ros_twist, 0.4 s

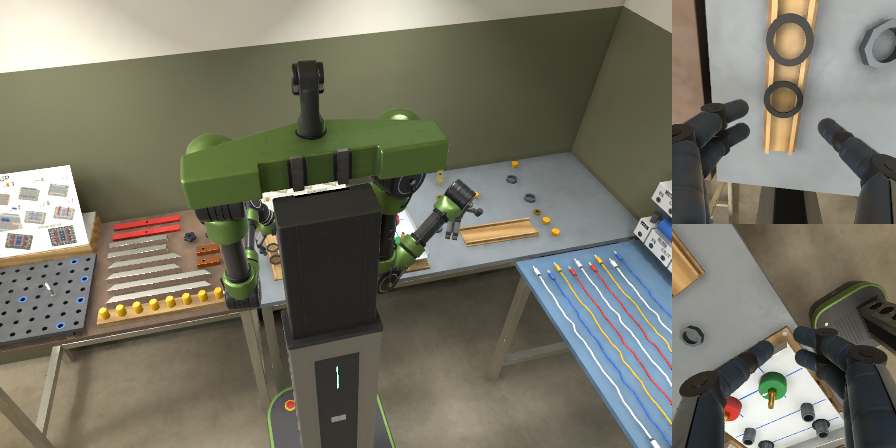R 241 -506 201, 0 0 -100, -88 47 0, 18, tips 0 -18 145, 12 17 147, -12 17 146. L 436 96 80, 0 0 -100, 5 -100 0, 61, tips 0 40 146, 12 -39 147, -12 -38 146. Base. Camera -907 151 1423, 72 -15 -68, -23 -97 -2

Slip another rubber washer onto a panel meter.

right_twist: {linear: {x: 0.000, y: 0.000, z: 0.000}, angular: {x: 0.00, y: 0.00, z: 0.00}}
right_gripper: {position: 0.018}
right_thumb: {thumb_x: 0.000, thumb_y: 0.000, thumb_z: 0.000}
right_index: {index_x: 0.000, index_y: 0.000, index_z: 0.000}
right_middle: {middle_x: 0.000, middle_y: 0.000, middle_z: 0.000}
left_twist: {linear: {x: 0.001, y: 0.000, z: -0.109}, angular: {x: -0.02, y: -0.01, z: 0.00}}
left_gripper: {position: 0.059}
left_thumb: {thumb_x: 0.000, thumb_y: 0.005, thumb_z: 0.000}
left_index: {index_x: 0.000, index_y: -0.001, index_z: 0.000}
left_middle: {middle_x: 0.000, middle_y: -0.001, middle_z: 0.000}
cmd_vel: {linear: {x: 0.000, y: 0.000}, angular: {z: 0.000}}
